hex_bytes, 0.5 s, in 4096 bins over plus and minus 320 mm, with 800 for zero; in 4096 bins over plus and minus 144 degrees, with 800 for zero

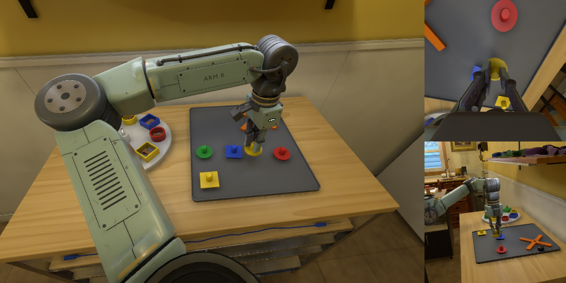R 122 398 383, 0 100 0, 34 0 -94, 17. Base. Head -7 45. Camera 1347, 0 71 70, 100 0 0

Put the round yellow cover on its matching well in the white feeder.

5665A47E1800800800E18800800800800800
